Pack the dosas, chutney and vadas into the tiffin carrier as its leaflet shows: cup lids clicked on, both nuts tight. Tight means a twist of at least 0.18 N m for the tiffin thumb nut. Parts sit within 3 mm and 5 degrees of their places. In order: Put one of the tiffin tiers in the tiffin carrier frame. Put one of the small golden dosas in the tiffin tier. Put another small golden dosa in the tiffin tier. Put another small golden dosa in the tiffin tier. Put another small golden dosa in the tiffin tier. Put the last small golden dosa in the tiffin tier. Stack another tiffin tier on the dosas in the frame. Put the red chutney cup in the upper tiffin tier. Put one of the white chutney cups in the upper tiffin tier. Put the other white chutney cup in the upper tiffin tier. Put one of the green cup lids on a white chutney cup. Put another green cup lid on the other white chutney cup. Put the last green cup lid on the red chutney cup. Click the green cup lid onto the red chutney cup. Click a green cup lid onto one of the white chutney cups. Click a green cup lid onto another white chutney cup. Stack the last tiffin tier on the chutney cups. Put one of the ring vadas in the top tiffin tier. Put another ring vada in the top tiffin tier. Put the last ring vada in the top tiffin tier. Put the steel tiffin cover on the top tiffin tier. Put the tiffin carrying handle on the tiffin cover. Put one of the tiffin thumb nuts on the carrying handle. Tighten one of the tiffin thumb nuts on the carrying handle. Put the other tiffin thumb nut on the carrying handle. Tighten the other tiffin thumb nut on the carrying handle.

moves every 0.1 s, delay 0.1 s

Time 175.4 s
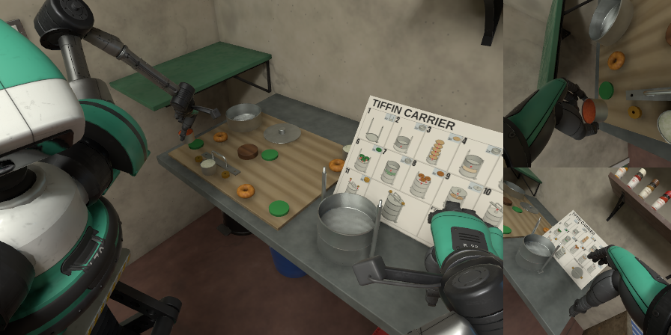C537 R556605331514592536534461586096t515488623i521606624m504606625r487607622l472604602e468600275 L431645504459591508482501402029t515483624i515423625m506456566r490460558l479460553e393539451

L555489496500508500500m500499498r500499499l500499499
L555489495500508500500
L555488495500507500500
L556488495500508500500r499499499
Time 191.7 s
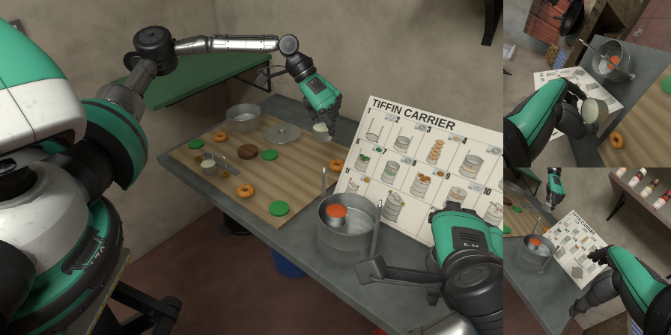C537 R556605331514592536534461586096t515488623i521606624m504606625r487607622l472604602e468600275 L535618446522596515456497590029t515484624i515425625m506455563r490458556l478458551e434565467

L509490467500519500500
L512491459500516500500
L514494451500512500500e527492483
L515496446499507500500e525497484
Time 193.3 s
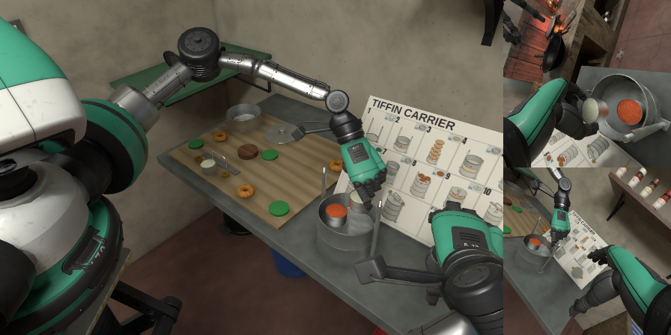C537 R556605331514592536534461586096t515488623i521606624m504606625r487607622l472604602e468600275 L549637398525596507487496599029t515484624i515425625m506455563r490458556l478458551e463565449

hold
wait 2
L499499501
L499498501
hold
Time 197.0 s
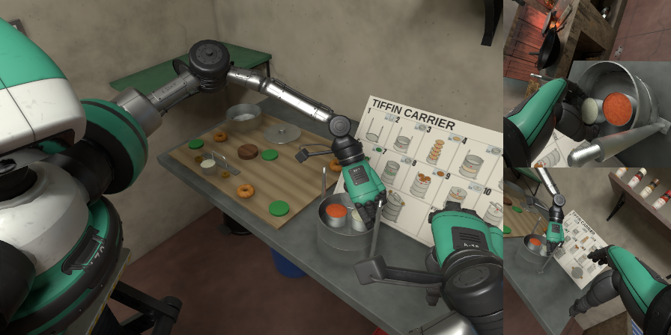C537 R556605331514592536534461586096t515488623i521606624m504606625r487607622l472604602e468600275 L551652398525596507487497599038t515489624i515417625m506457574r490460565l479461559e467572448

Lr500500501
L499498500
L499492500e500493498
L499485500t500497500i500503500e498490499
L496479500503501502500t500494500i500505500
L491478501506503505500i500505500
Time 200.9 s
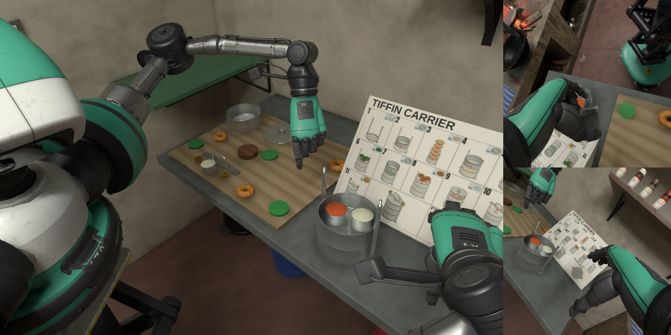C537 R556605331514592536533461586096t515488623i521606624m504606625r487607622l472604602e468599275 L513617422495596527497473596046t515495624i515412626m506457574r490460566l479461560e444564463

L460518535497492504500
L462520534497492504500e473595505
L462521534497492504500e471580495
L461522536498492504500e465554493
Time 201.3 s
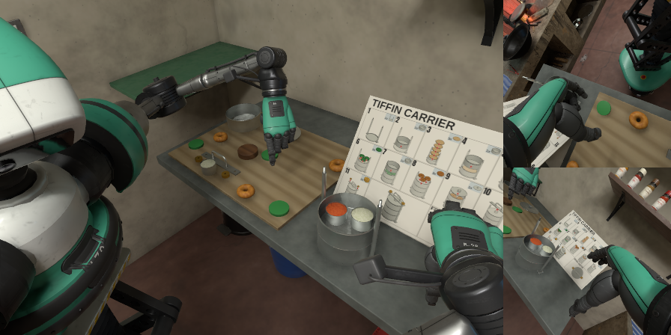C537 R556605331514592536534461586096t515488623i521606624m504606625r487607622l472604602e468600275 L497625436489597520487479597046t515495624i515412626m506457574r490460566l479461560e429598471

L460522537498492504500e459533494
L459522538497492505500e455517496
L459521539497492504500e454507496
L460521538497492504500e454500496
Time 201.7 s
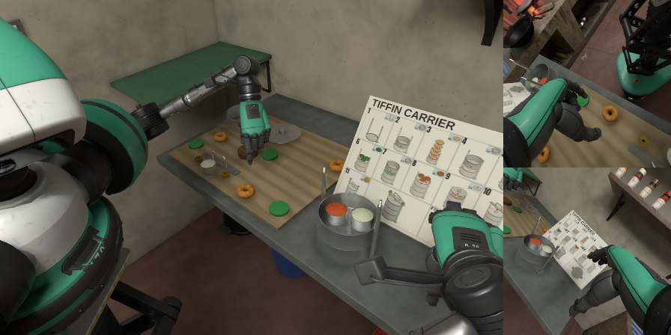C537 R556605331514592536534461586096t515488623i521606624m504606625r487607622l472604602e468600275 L480633451483598513477483596046t515495624i515412626m506457574r490460566l479461560e413615468

L460521538497492504500e455492496
L460521538497492504500e459490495
L460521538497492503500e467497492
L461521538498492503500
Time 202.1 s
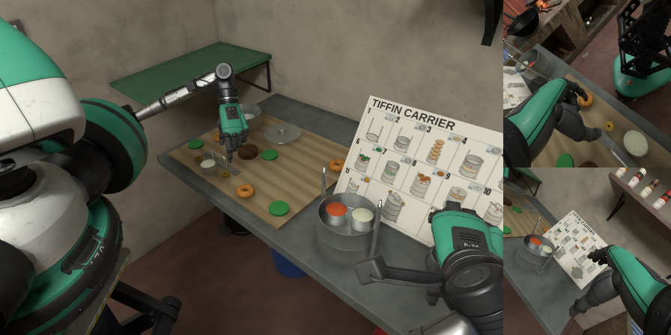C537 R556605331514592536534461586096t515488623i521606624m504606625r487607622l472604602e468599275 L464642466478597506466487593046t515495624i515412626m506457574r490460566l479461560e395614466

L462520536498493503500
L465519532497493503500
L476518523498494503500
L487516512499496502500
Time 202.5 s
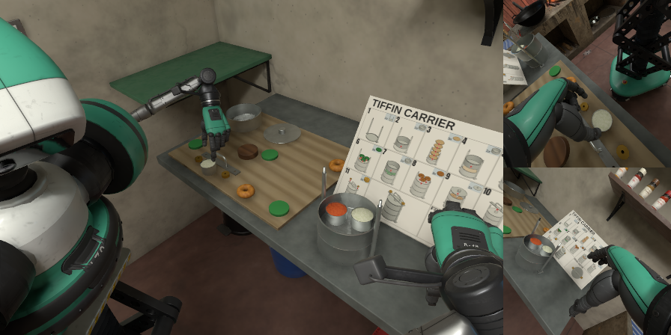C537 R556605331514592536534461586096t515488623i521606624m504606625r487607622l472604602e468600275 L449650479474597499457490590046t515495624i515412626m506457574r490460566l479461560e386616461

L496510504
L499504501
hold
L500500500500500500500
hold
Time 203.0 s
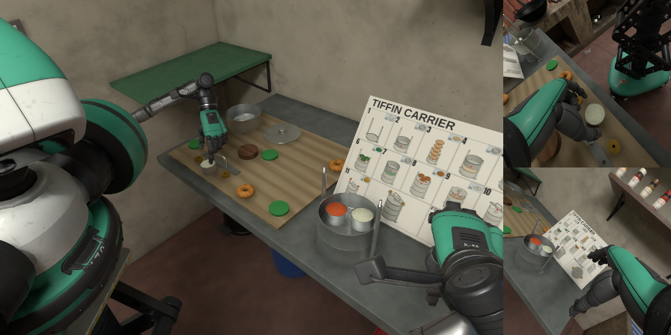C537 R556605331514592536534461586096t515488623i521606624m504606625r487607622l472604602e468600275 L447654481473596498455489589046t515495624i515412626m506457574r490460566l479461560e385617460

L500506500
L500514500
L499518500
L499517500
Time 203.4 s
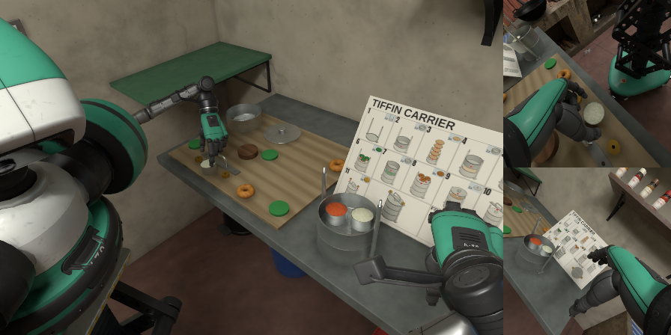C537 R556605331514592536534461586096t515488623i521606624m504606625r487607622l472604602e468600275 L447658481473596498455490589046t515495624i515412626m506457574r490460566l479461560e385617460

L500515500e499499500
L500513500e499499500
L500508500
L500503500500500500500
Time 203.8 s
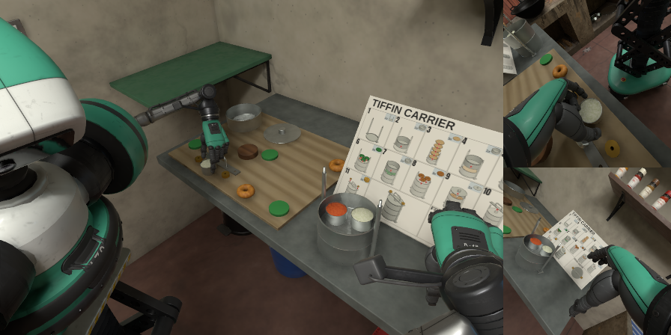C537 R556605331514592536534461586096t515488623i521606624m504606625r487607622l472604602e468600275 L447664481473596498455490589046t515495624i515412626m506457574r490460566l479461560e384618460

hold
Lt500498500i500501500
Lt500495500i500504500
hold
Lt500496500i500504500
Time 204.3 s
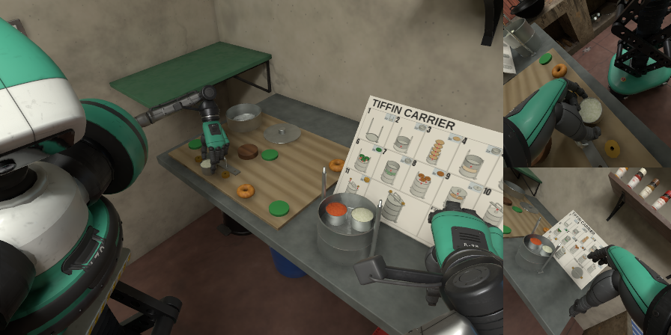C537 R556605331514592536534461586096t515488623i521606624m504606625r487607622l472604602e468600275 L447664481473596498455489589042t515492624i515414626m506457574r490460566l479461560e384618460

Lt500496500i500504500
Li500504500
Lt500497500i500504500
Lt500497500i499505500
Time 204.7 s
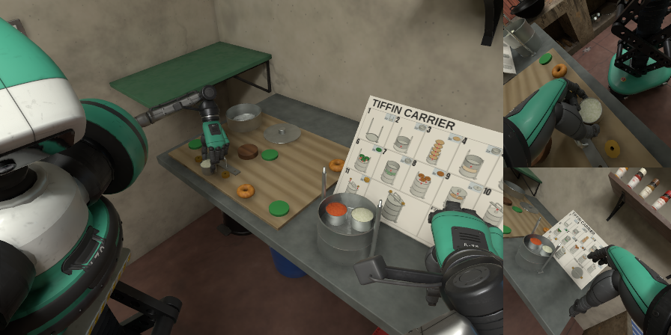C537 R556605331514592536534461586096t515488623i521606624m504606625r487607622l472604602e468600275 L447664481473596498455489589035t515488624i515419626m506457574r490460566l479461560e384618460

Lt500497500i499505500
Lt500496500i500501500
Li501504499r500500499
Lt501488499i502513498m500500497r500500497l500500498
Lt501481497i502521496l500500497
Lt502478496i502522496m500500497r500500497
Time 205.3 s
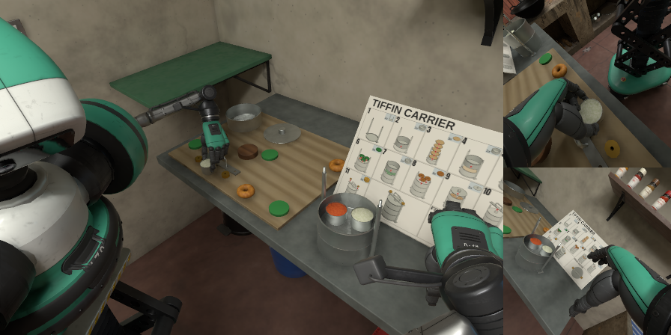C537 R556605331514592536534461586096t515488623i521606624m504606625r487607622l472604602e468600275 L447664481473596498455489589031t515485625i515423625m506457574r490460565l479461559e384618460

L500498500t502477495i502522495m500500497r500500497l501500497
L500491500i502522495m500500497r500500497
L500481499m500500497r500500497l501499498
L501467498m500500497r500500497l500500498
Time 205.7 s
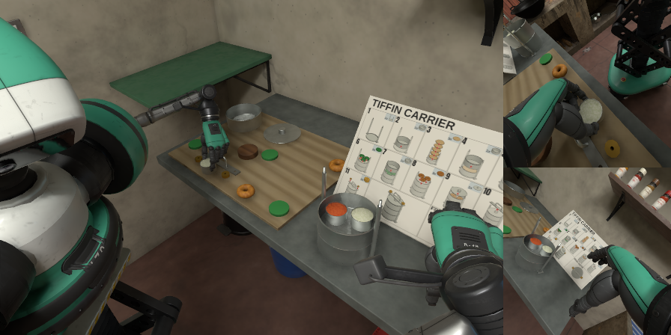C537 R556605331514592536534461586096t515488623i521606624m504606625r487607622l472604602e468600275 L447663481473596498455490589029t515484624i515423625m506457569r490460561l479461555e384618460

L504456495500498500500
L515456486500494500500m500500497r500499497l500500498
L526464474500491500500
L534472466499488501500e510497506
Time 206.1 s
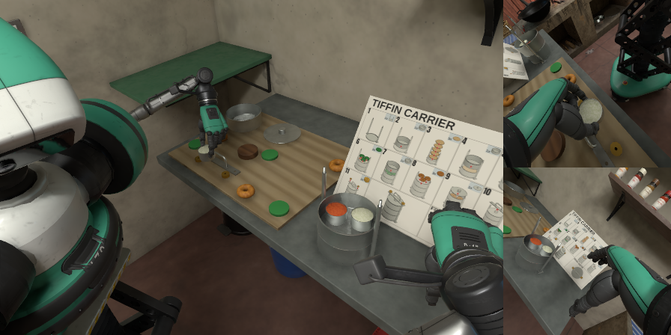C537 R556605331514592536534461586096t515488623i521606624m504606625r487607622l472604602e468600275 L449647479473596497452489587029t515484624i514424625m506457566r491460558l479461553e385616461

L537476463499486501500t501478496m500499498r499499499l500499499
L537478462500486500500
L537479462500486499500
L538479462499486499500m500499499r500498499l500499499
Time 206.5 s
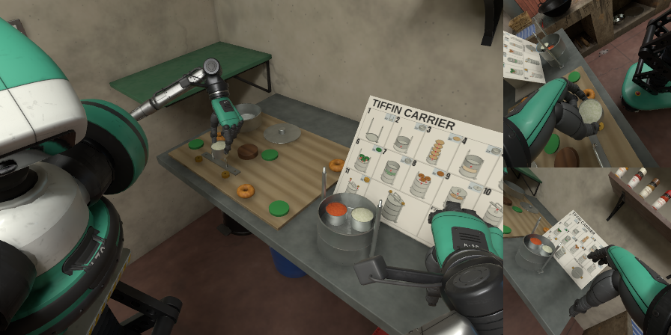C537 R556606331514592536534461586096t515488623i521606624m504606625r487607622l472604602e468600275 L464637464473596492437489577030t515484624i514424625m506456563r490459557l479460552e390615464

L538479461499486500500
L538479461500486500500e521487510
L538479462500486499500e522484510
L538479462500486499500e525482510
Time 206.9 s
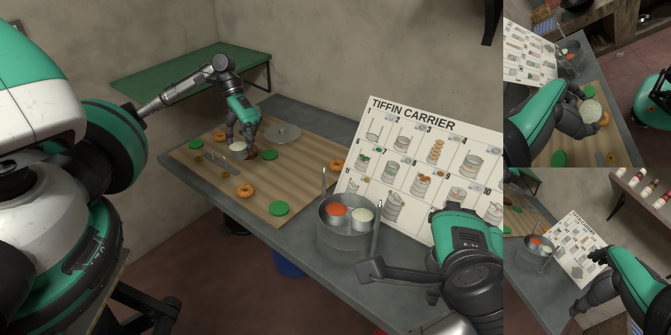C537 R556605331514592536534461586096t515488623i521606624m504606625r487607622l472604602e468600275 L480628449475596487424489564030t515484624i514424625m506455563r490457556l478459551e398612467

L538479462499485499500e529482509
L538479462499485499500e531478508
L538479462500486499500
L539480461500487499500
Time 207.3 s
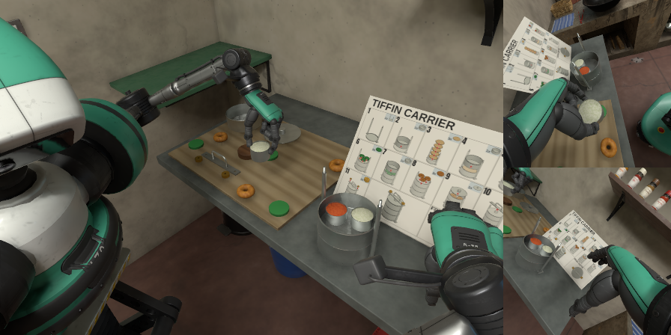C537 R556606331514592536534461586096t515488623i521606624m504606625r487607622l472604602e468600275 L495620433478596482413489547030t515484624i514424625m506455562r490457556l478459551e410604471

L539483461500488499500
L540487461500491499500
L541492460500494499500
L542496459
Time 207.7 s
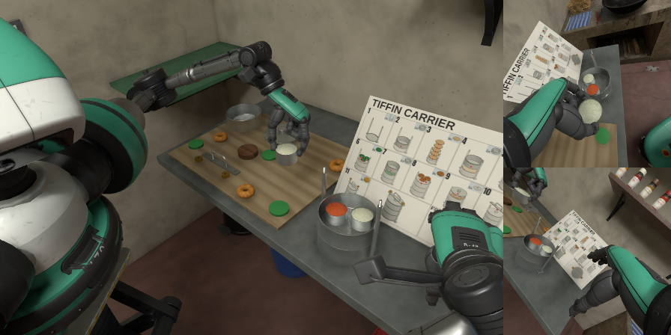C537 R556605331514592536534461586096t515488623i521606624m504606625r487607622l472604602e468599275 L511613417481596479406489533030t515484624i514424625m506455562r490457556l478459551e426591472

L541499459t500478495i503523495
L541500459e545471478
L541502460
L534516467
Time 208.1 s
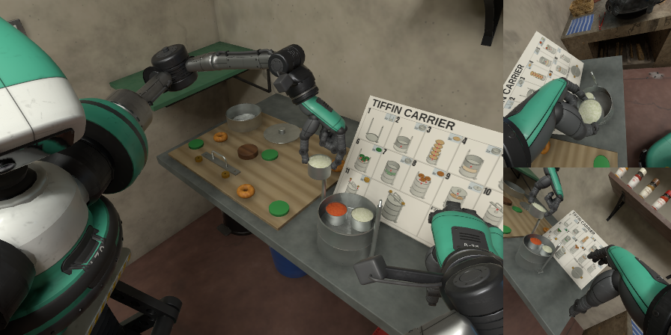C537 R556606331514592536534461586096t515488623i521606624m504606625r487607622l472604602e468599275 L528612400481596479406489531030t514484624i515424625m506455562r490457556l478459551e444576466

L524533478e523491483
L512546490e512497491
L505548498e506501496
L501539501e503504499
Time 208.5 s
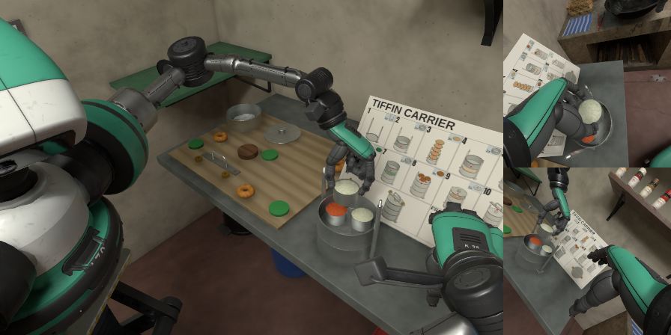C537 R556606331514592536534461586096t515488623i521606624m504606625r487607622l472604602e468600275 L538623390481596479406488531030t514484624i515424625m506455562r490457556l478459551e456571458

L500528502e502505500
L500513501e501503500
hold
L500500500
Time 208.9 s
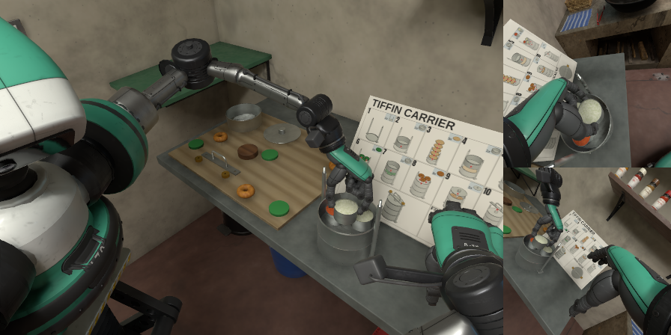C537 R556605331514592536534461586096t515488623i521606624m504606625r487607622l472604602e468600275 L539635390482596479406489531030t514484624i515424625m506455562r490457556l478459551e457573458

hold
hold
L500505499e502498498
L500512498e503494496
L500522498
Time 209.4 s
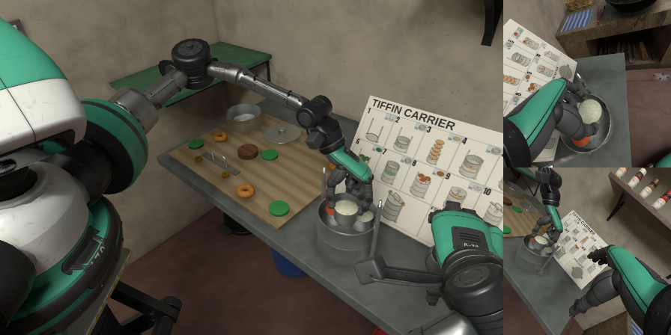C537 R556605331514592536534461586096t515488623i521606624m504606625r487607622l472604602e468600275 L539636390482596479405490531030t514484624i515424625m506455562r490457556l478459551e457573457

L500529499
L500528501e507499494
L500521501e505497495
L500510500e503498497
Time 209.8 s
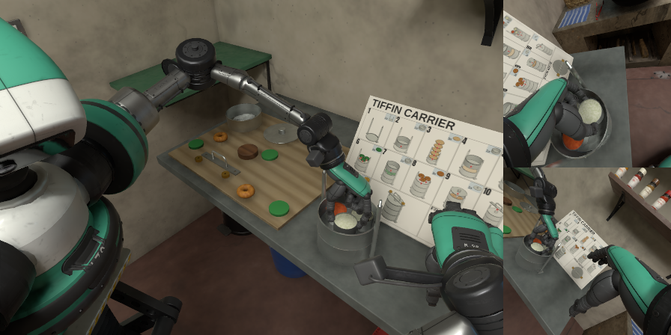C537 R556606331514592536534461586096t515488623i521606624m504606625r487607622l472604602e468600275 L539647389482596479406489531030t514484624i515424625m506455562r490457556l478459551e459572455

Le500500500
hold
hold
L499501501
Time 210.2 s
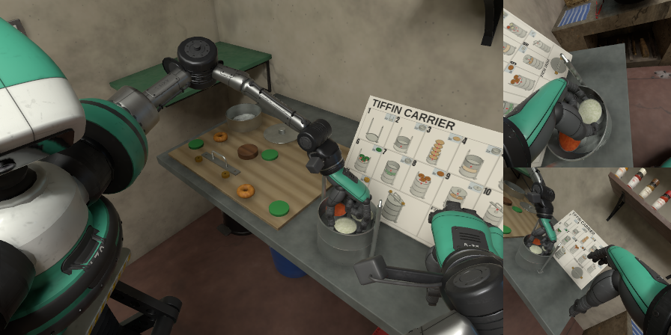C537 R556606331514592536534461586096t515488623i521606624m504606625r487607622l472604602e468599275 L539650389483596479405490531030t514484624i515424625m506455562r490457556l478459551e460571455

L499503501
L499504500t502478496
L499503500
L499502500
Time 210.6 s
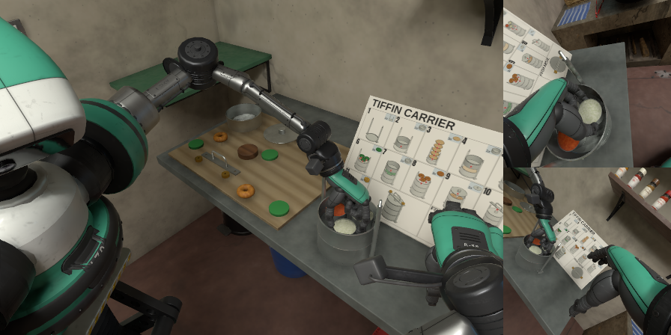C537 R556606331514592536534461586096t515488623i521606624m504606625r487607622l472604602e468600275 L539651389482596479405490531030t514484624i515424625m506455562r490457556l478459551e460572455

Lt502483497i502517497
Lt501494499i501506499
Lt500501500i500499500
Li500499500
L500500500t500501500i500498500
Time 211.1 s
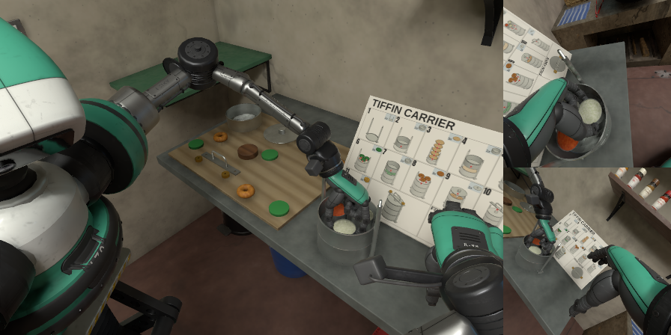C537 R556605331514592536534461586096t515488623i521606624m504606625r487607622l472604602e468600275 L539651389483596479405490531032t514485624i515422625m506455562r490457556l478459551e460572455

Lt500502500i500498500
Lt500504500i500495500m500501502r500501501l500501501
Li500496500m500501505r500501502l500501503
Lt500502500i500498500m500500506r500502506l501502506
Lm500500506r500501504
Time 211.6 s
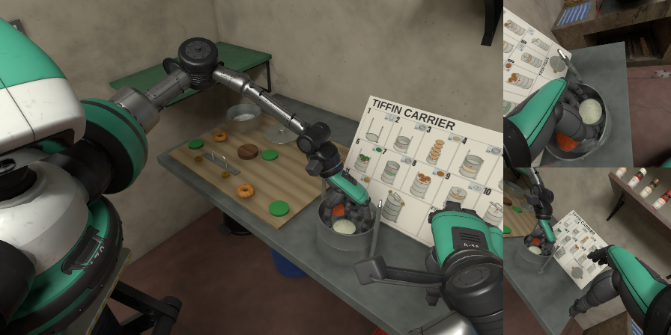C537 R556606331514592536534461586096t515488623i521606624m504606625r487607622l472604602e468600275 L539651389482596479405490531039t514490624i515417625m506456566r490458557l478460553e460572454

Lt501500500m500500506r500503504
Lt501499500m500501505r500502503l500500502
Lr500501503l500500502
hold
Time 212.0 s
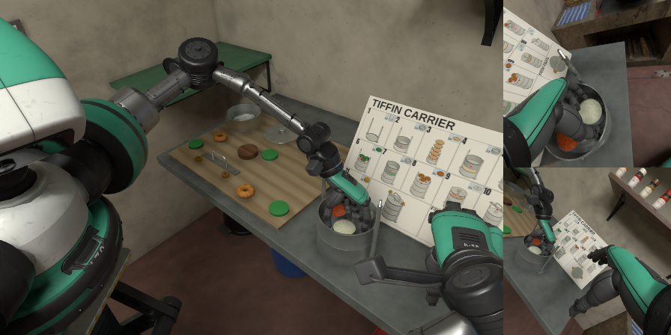C537 R556605331514592536534461586096t515488623i521606624m504606625r487607622l472604602e468600275 L539651389482596479405490531038t515490624i515417625m506456573r490461563l479461557e460572454

Lm500500501r500499502l500500502
L500498500
L500492500
L500483500r500500501
L499471500
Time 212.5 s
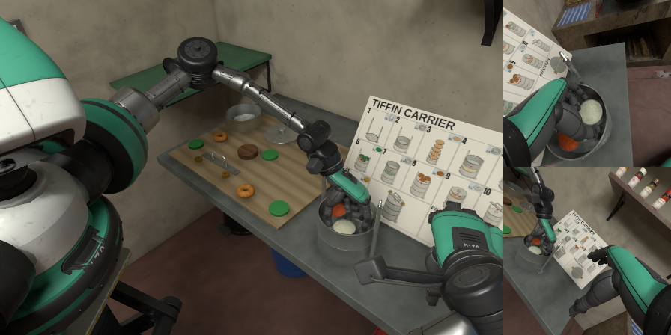C537 R556606331514592536534461586096t515488623i521606624m504606625r487607622l472604602e468600275 L539649389482596479405490531038t515489624i515417625m506456574r490460565l478461560e460572455

L500461500
L500453499
L499448500t500503500i500497500
L495448504500500500500t500508500i500492500
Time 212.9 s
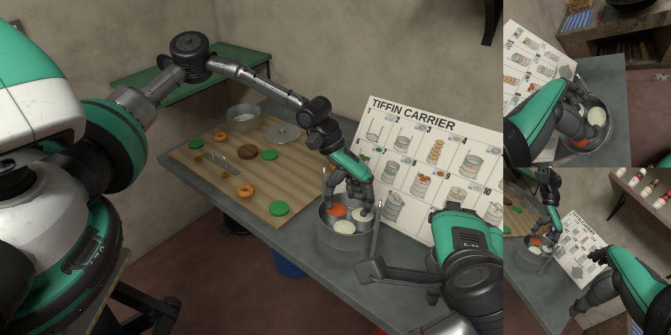C537 R556605331514592536534461586096t515488623i521606624m504606625r487607622l472604602e468600275 L539633389483596479405490531038t515489624i515417625m506456574r490460566l478461560e457568456

L490453510
L479469522
L469486534500500499500
L463498540499500499500
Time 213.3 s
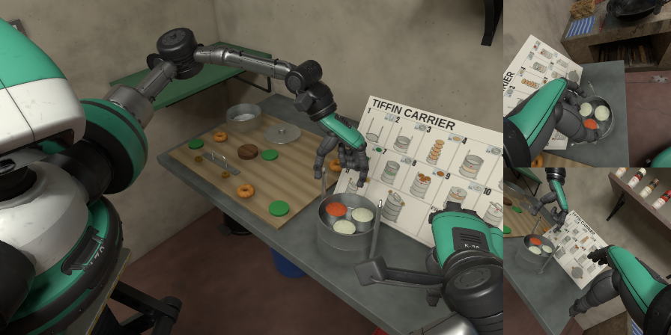C537 R556606331514592536534461586096t515488623i521606624m504606625r487607622l472604602e468599275 L533617396484596479405491530049t515497624i515409625m506456574r490460566l478461560e450567461

L463501540499500499500
L463505539
L464509538500501499500
L467520535e461559502
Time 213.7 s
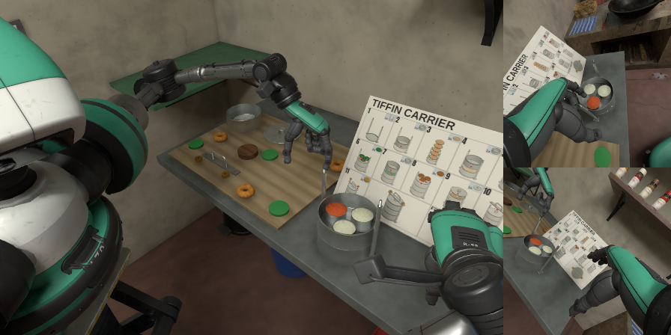C537 R556605331514592536534461586096t515488623i521606624m504606625r487607622l472604602e468600275 L518618412486596477405493530049t515497624i515409625m506456574r490460566l478461560e432587471

L471531532500500499500e461551496
L476542526
L482548520500500499500
L486550516
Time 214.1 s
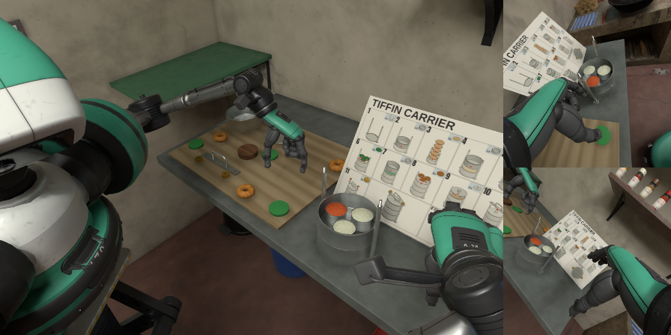C537 R556606331514592536534461586096t515488623i521606624m504606625r487607622l472604602e468600275 L507631424488597477405496530049t515497624i515409625m506456574r490460566l478461560e416609470

L487551514500500499500
L489549510e475515491
L492545507500500499500e481509493
L496534504
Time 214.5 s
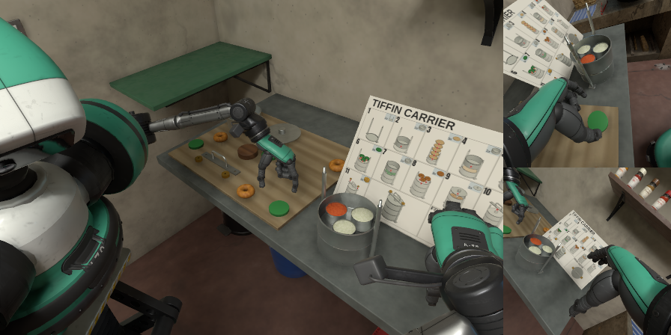C537 R556605331514592536534461586096t515488623i521606624m504606625r487607622l472604602e468600275 L502651429490597476405497530049t515497624i515409625m506456574r490460566l478461560e404619465

L499522502
L500511500
L500503500
hold
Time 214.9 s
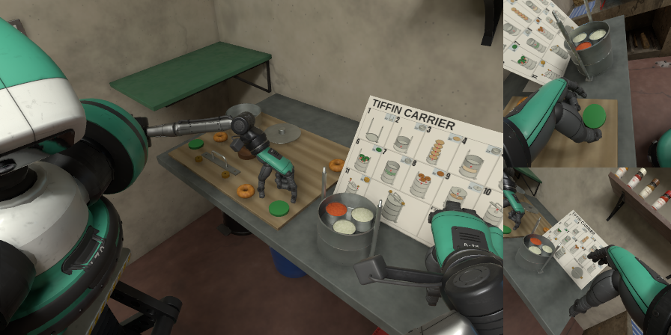C537 R556605331514592536534461586096t515488623i521606624m504606625r487607622l472604602e468600275 L501660429490597476405498530049t515497624i515409625m506456574r490460566l478461560e401621464

hold
L500507501
L500514502
L500517502
L500515501
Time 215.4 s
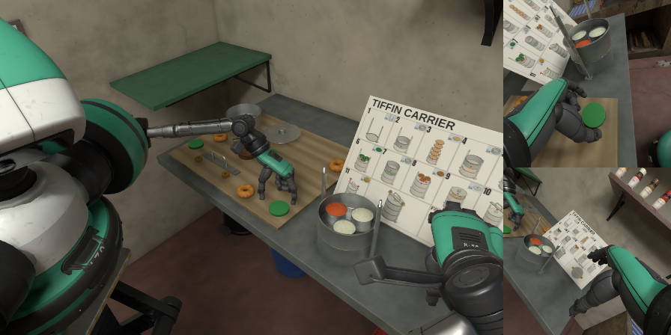C537 R556605331514592536534461586096t515488623i521606624m504606625r487607622l472604602e468600275 L501663430490597476405498530049t515497624i515409625m506456574r490460566l478461560e401621464

L500513501
L499512500
L499507500
hold
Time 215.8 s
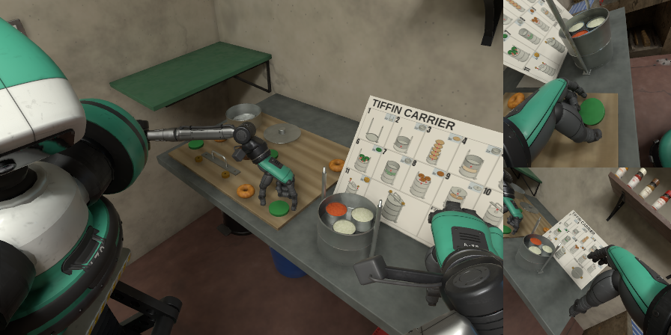C537 R556605331514592536534461586096t515488623i521606624m504606625r487607622l472604602e468600275 L502668430490597476405498530049t515497624i515409625m506456574r490460566l478461560e401622463

hold
Lt500495500i500503500
Lt500493500i500506500
hold
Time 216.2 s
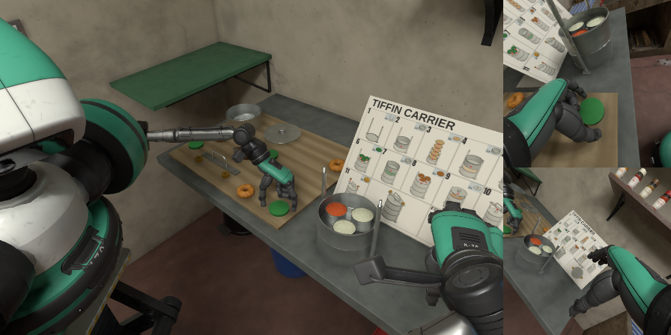C537 R556605331514592536534461586096t515488623i521606624m504606625r487607622l472604602e468600275 L502669430491597476405498530047t515495624i515410625m506456574r490460566l478461560e400623463

Lt500495500i500506500
Lt500495500i500506500
Li500506500
Lt500497500i500506500
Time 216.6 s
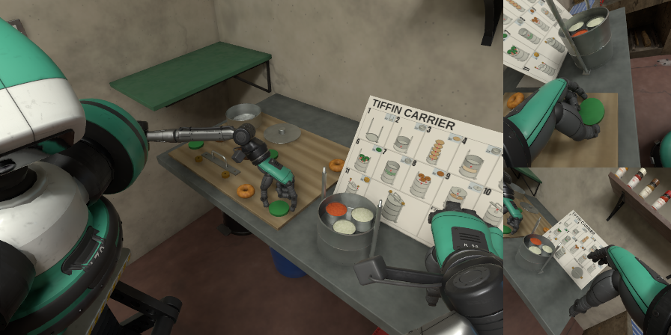C537 R556605331514592536534461586096t515488623i521606624m504606625r487607622l472604602e468600275 L502669430491597476405498530038t515488624i515414625m506456574r490460566l478461560e400623463

Lt500497500i500506500
hold
Lt500499500i500504500
Lt501495500i501508500m500500497r500499498l501500498
Lr500500497
L499500500t501493500i501509500m500500497r500500497l501500497
L499493500t500493499m500500497r500500497
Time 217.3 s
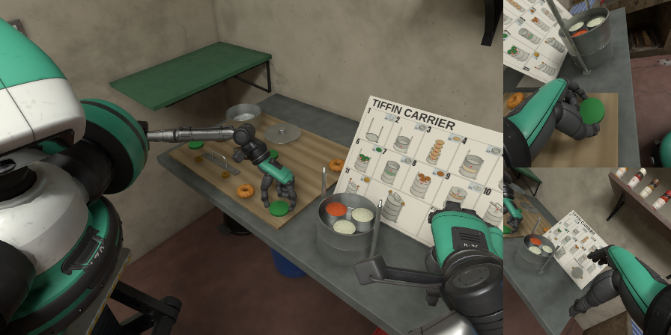C537 R556605331514592536534461586096t515488623i521606624m504606625r487607622l472604602e468600275 L502669430491597476405498530035t516486624i515417625m506456572r490460564l479461558e400623463

L499483500m500500497r500500497l500500497
L500467500m500500497r500500497
L501455499500500500500m500500497r500500497l500499498
L505447495
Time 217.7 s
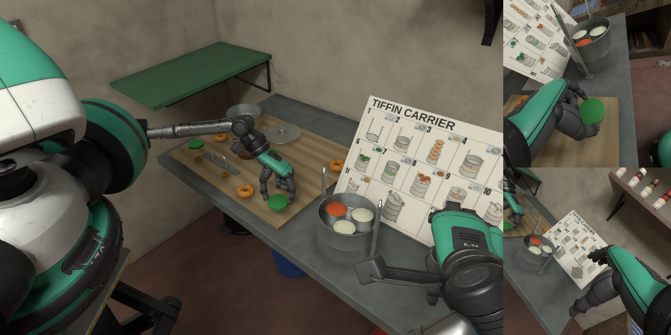C537 R556605331514592536534461586096t515488623i521606624m504606625r487607622l472604602e468600275 L501660430490597476405498530034t515486624i515418625m506456568r491460560l479461555e401622463

L508446491m500500497r500499498l500499498e519484511
L511446487
L513448484
L516448483m500499499r499499499l500499499
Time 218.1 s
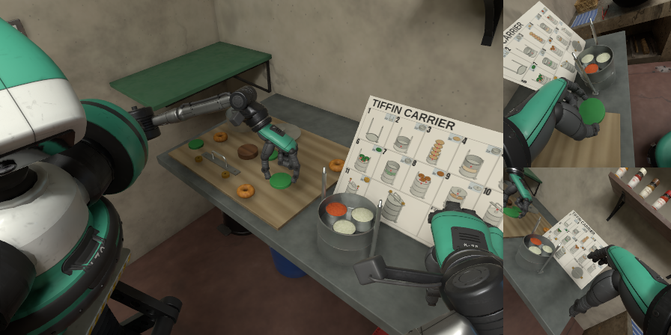C537 R556606331514592536534461586096t515488623i521606624m504606625r487607622l472604602e468600275 L505638426491597476405498530034t515486624i515418625m506456565r491459558l479460553e407616467

L518451481
L523461474
L529473466
L534486461
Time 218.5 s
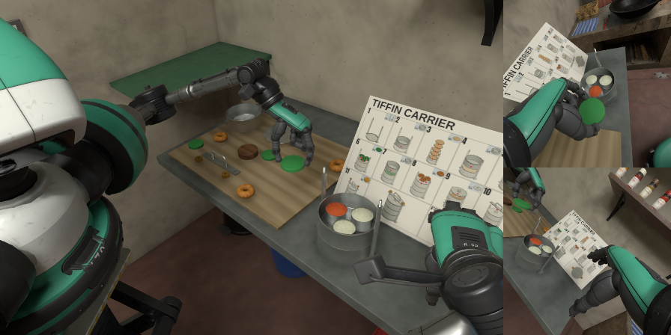C537 R556605331514592536534461586096t515488623i521606624m504606625r487607622l472604602e468600275 L513620417490597476405498530035t515486624i515418625m506455564r490458557l478459552e421603471

L537495459
L538500459
L537503459e541448477
L533512463e538464475
